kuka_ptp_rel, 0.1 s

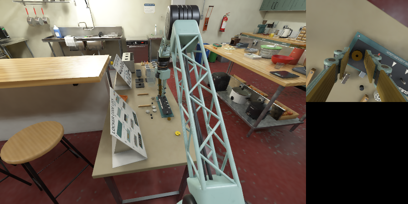R joints 26 51 76 0 54 64, 870 -414 60, 0 0 -100, -100 0 0, 39. Torso joints 34. Base. Head -31 36. Camera 55 165 680, 69 -41 -59, -51 -86 0

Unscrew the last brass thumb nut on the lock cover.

; hold
